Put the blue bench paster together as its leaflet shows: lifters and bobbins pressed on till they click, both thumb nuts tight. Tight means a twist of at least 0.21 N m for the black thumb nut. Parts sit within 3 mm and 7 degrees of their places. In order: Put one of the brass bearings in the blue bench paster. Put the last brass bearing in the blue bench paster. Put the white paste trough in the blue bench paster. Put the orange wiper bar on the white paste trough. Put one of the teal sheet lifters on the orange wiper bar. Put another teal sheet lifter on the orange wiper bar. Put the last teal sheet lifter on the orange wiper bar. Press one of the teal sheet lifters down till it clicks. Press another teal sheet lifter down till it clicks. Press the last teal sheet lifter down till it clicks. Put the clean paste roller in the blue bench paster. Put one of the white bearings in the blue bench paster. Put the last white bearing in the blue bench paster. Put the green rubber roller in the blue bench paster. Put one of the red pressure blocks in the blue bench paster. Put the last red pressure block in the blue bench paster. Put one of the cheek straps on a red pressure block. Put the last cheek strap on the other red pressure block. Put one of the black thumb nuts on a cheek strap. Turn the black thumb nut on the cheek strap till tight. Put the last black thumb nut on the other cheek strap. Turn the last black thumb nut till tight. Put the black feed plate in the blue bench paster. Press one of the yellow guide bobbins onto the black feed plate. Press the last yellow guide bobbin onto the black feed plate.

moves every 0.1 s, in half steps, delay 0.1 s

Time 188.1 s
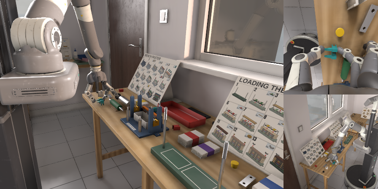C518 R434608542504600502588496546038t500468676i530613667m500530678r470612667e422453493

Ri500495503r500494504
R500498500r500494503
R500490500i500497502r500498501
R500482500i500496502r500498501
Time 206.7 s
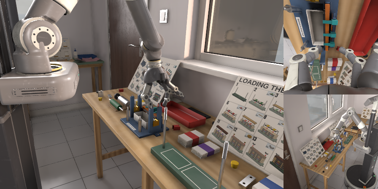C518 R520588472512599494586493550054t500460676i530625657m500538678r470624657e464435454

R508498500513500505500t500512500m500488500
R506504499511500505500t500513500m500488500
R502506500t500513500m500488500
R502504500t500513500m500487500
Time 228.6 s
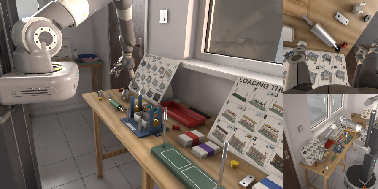C518 R473588576491597524428477565152t500407676i530623658m500590678r470624657e471462480

R502500500505472503500
R502500500503474505500
R502504498503474505500
R502504500503472503500
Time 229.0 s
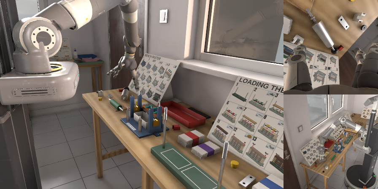C518 R473588576482595525415472545152t500407676i530623658m500590678r470624657e480468477

R502502500503472503500
R500502502503474503500
R502504500502476502500
R500504500501480504500
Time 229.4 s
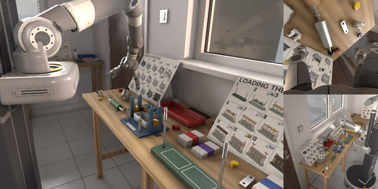C518 R473589576476594523408470527152t500407676i530623658m500590678r470624657e483472476

R500504500502482502500
R500506500503482503500
R502506500503482503500
R502510498502484502500
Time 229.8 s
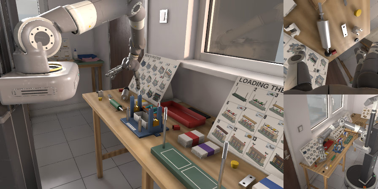C518 R473590576471593520406468512152t500407676i530623658m500590678r470624657e485477476

R500514500502486502500t500505500m500496500
R500518502502490500500t500512500m500489500
R500522500t500512500m500489500
R500520500500498500500t500510499m500490499
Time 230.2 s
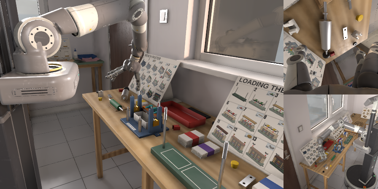C518 R473593576467593518406466501149t500412676i530623658m500585679r470624657e487482477

R500518500t500508499m500490499
R500514500t500507500m500489500
R500506500t500507500m500488500
R500502500t500507500m500488500
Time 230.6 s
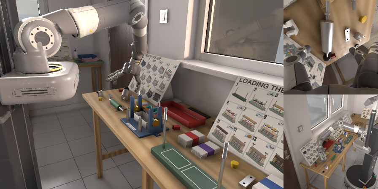C518 R474597576467593517406466500124t500424676i530623658m500571678r470624657e487485478

Rt500507500m500488500
Rt500508500m500488500
Rt500508500m500488500
Rt500509500m500488500
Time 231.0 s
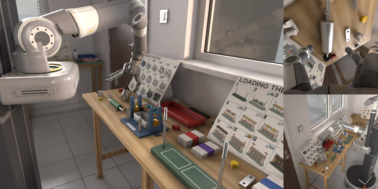C518 R474597576467593518406466500102t500431676i530623658m500556678r470624657e487485478

Rt500509500m500488500
Rt500510500m500490500
Rt500510500m500495500
Rt500510500m500496500
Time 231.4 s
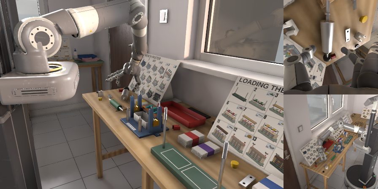C518 R474597576467593518406466500076t500442676i530623658m500541678r470624657e487485478

Rt500510500m500498500
Rt500511500
Rt500502499i500501499m500495499
R500500498500502500500t500509498i500498501m500483496r500496503
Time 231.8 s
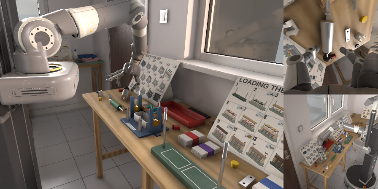C518 R474597576467593518406466500064t500452676i530623658m500539678r470624657e487485478

Rt500501500i500501498m500499500r500500499
Rt500510499i500501499m500492499r500497502
Rt500502501i500503497m500510502r500503498
R500502500i500503497m500507501
